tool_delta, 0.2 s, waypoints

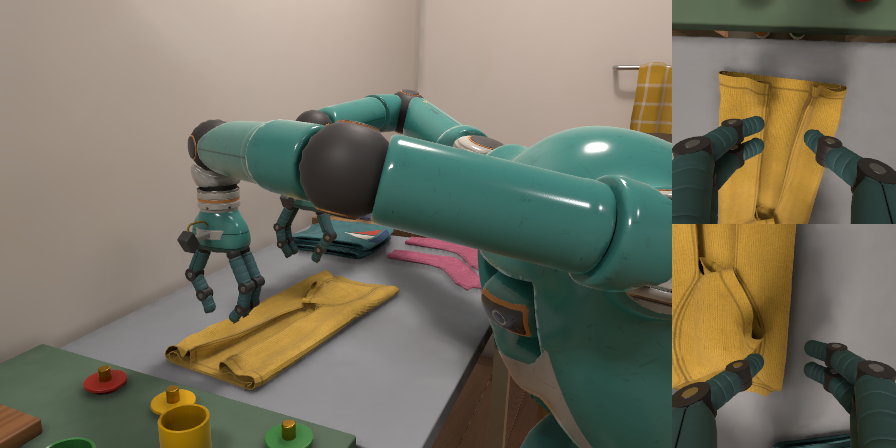R -64 342 1071, -10 99 4, -89 -10 44, 37, tips 0 -28 145, 12 27 146, -12 26 146. L -165 337 792, 0 100 -2, -89 1 46, 37, tips 0 28 145, 12 -26 147, -12 -26 146. Base. Camera 425, 0 26 97, 100 1 0

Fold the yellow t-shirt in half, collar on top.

R497499500501500490501t500500500i500500500m500500500 L486491498499499493501t500500500i500500500m500500500 B500500500
